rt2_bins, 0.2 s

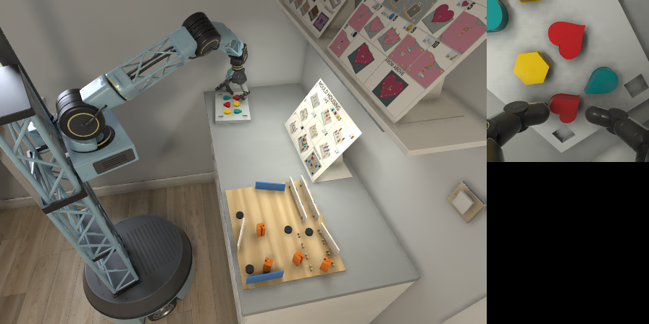R 855 238 42, 0 6 -100, -31 95 6, 43, tips 0 -35 158, 30 122 160, 0 32 160, -30 121 160. Camera 50 -967 966, 41 57 -71, 82 -57 1

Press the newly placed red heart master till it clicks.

0 125 139 131 133 131 128 183 128 128 128 128 129 127 128 128 128 128 128 128
